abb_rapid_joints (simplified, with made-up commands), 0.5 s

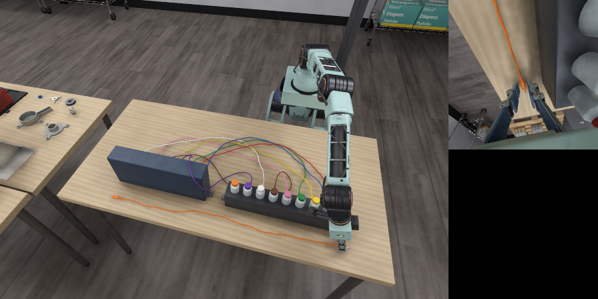R joints -11 71 -7 44 28 65 -94, 706 188 32, 0 31 -95, -100 -3 -1, 22. Torso joints 331. Base. Camera 1142 -84 936, -63 -19 -75, -26 97 -3
MoveAbsJ [-11.1,71.0,-7.3,43.6,27.7,65.4,-94.3], v10, fine, tool0;
g_MoveTo 21.9;
Set_torso [331.0];
Set_base [0.0,0.0,0.0];

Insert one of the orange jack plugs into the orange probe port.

MoveAbsJ [-11.0,72.0,-7.1,43.3,27.6,64.5,-94.5], v20, fine, tool0;
Set_base [0.0,-0.1,0.0];
